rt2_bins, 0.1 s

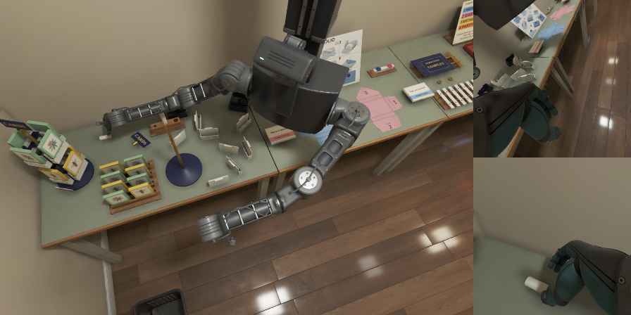R 353 -855 72, 35 -29 -89, -68 -73 -3, 46, tips 15 16 124, 24 78 125, 6 77 125, -10 40 66. L 586 -30 194, 27 3 -96, 96 9 28, 23, tips 15 -28 125, 24 -66 126, 6 -66 125, -10 -40 66. Base. Camera 792 148 1311, -42 -22 -88, -44 90 -1

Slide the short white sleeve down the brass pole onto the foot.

0 129 126 124 127 128 123 133 128 128 128 128 128 128 128 128 128 128 128 128 128 128 128 128 128 128 194 128 128 128 128 128 128 128 128 128 128 128 128 128 128 128
